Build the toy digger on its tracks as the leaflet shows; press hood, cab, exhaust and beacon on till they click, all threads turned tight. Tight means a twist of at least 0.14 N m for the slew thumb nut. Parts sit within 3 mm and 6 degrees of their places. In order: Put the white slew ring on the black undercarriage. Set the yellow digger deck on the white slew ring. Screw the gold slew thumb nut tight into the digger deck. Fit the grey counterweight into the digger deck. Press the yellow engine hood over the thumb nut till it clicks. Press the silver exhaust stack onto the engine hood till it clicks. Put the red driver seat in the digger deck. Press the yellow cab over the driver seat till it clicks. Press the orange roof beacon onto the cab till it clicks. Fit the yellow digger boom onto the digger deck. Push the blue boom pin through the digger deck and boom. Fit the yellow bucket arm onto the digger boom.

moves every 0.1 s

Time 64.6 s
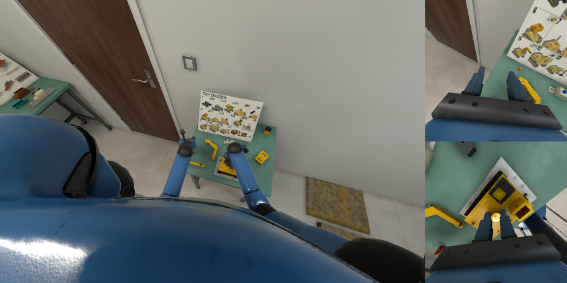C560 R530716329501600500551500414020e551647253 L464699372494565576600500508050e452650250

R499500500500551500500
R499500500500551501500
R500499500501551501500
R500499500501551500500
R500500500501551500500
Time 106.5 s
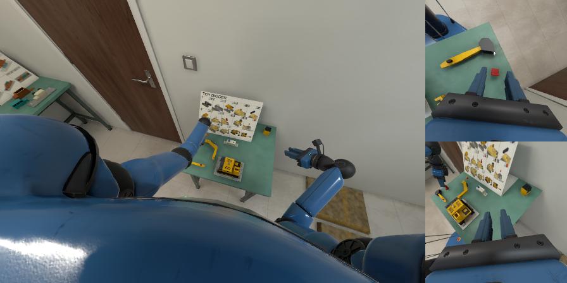C560 R601667331457565563583500556021e569649242 L467720359461586468436500577041e468635308

L494520495500494500500
L495516496
L496512496
L497508497
L498505499
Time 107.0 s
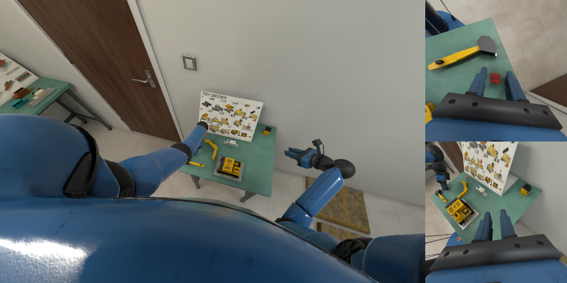C560 R601667331457565563583500556021e569649241 L464727357462586466433500574041e468633312

hold
hold
L500500500500500500468
hold
hold
hold
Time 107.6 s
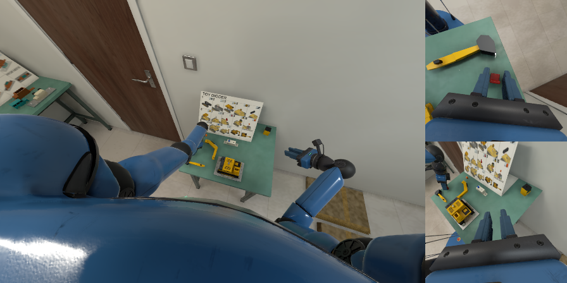C560 R601667331457565563583500556021e569649241 L464727357462586466433500574023e468632312

hold
hold
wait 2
L501494500
L502487499500499500500
L510480498500492500500
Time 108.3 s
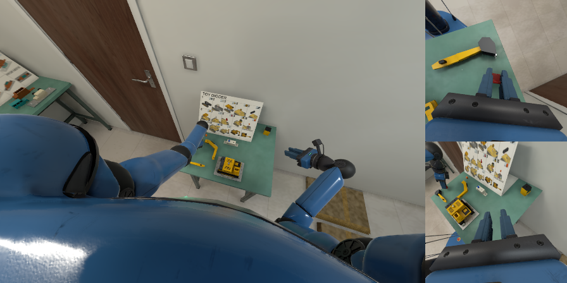C560 R601667331457565563583500556021e569649241 L465724356463586465431500573019e468634309

L520475496500484500500
L533475496500477500500
L544480494499471500500
L548484494499468500500
L547486494500467500500
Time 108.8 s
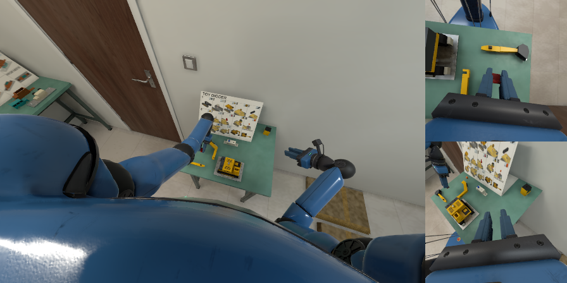C560 R601667331457565563583500556021e569649241 L486712354484586452405499531019e471633311

L545487493500467499500
L543488492500466499500
L542489491500466499500
L542490491500467499500
L542491490499467500500
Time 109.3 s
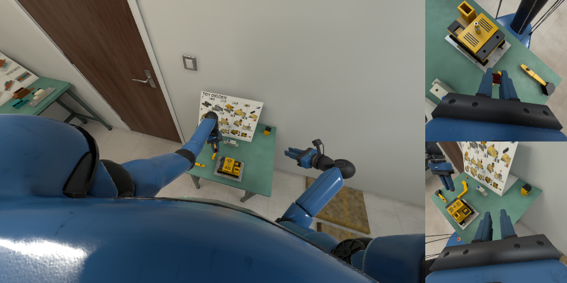C560 R601667331457565563583500556021e569649242 L510706349515587452405500469019e472636306

L541491490499466500500
L542493488500466499500
L542494484500467499500
L541496480500468499500
L539498477500469499500
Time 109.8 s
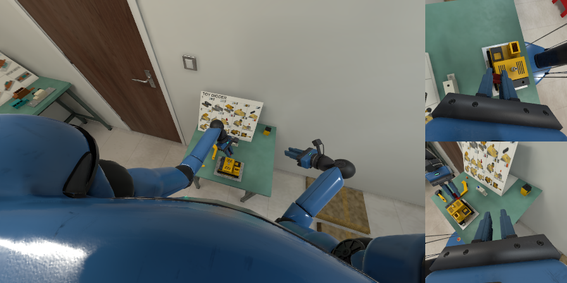C560 R601667331457565563583500556021e569649241 L533703341541586470441500419019e470643291

L534501476500473500500
L527505477500478500500
L516513484500486499500
R500500500 L507518492500493499500
L502517497500497500500
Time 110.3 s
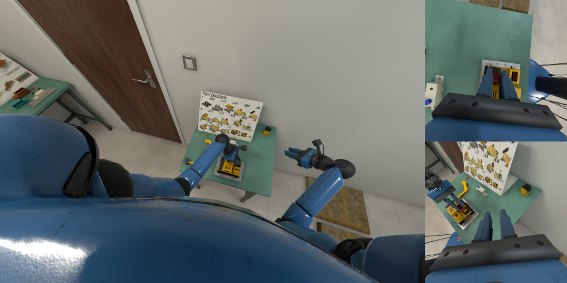C560 R601667331457565563583500556021e569649242 L543708332548586483467500405019e467647279

L500513500
L500508500
hold
L500501499
hold
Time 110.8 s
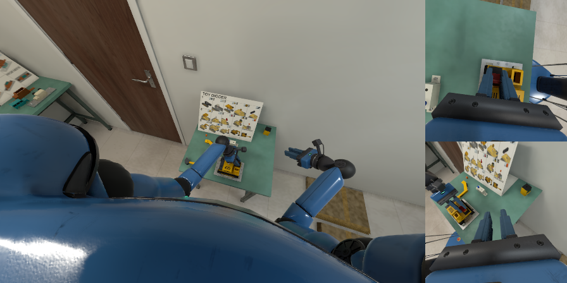C560 R601667331457565563583500556021e569649242 L543712332548586484468500405019e468647279

hold
hold
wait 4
L500500501500499500500
L500500501500498500500
L499502501500498500500
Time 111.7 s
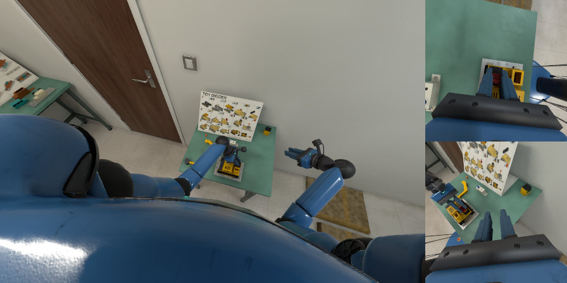C560 R601667331457565563583500556021e569649241 L543712332548586484469500405019e468647278

L499504501
L500505500
L500505500
L500500500
hold
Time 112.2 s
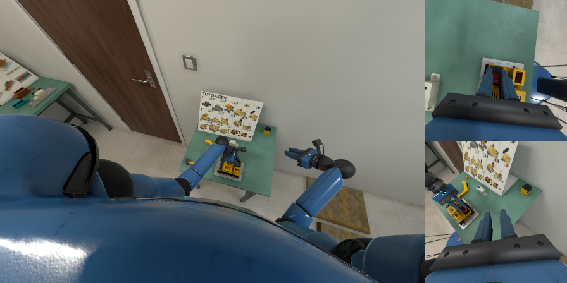C560 R601667331457565563583500556021e569649242 L543713333548586485470500405019e468647279

hold
hold
hold
hold
L499501498500500501500
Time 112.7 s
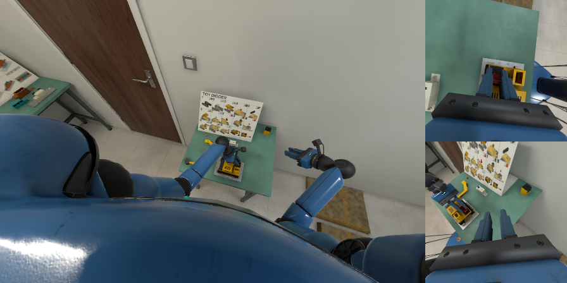C560 R601667331457565563583500556021e569649242 L543713333548586485470500405019e468647279

L499502497
hold
hold
hold
hold
L499502498
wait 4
L499502499
hold
hold
hold
L499502500
L500502500
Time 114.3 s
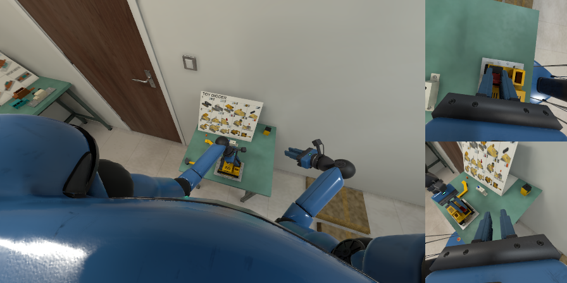C560 R601667331457565563583500556021e569649242 L543713332548587485470500405019e468647279

hold
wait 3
L501502499
hold
hold
hold
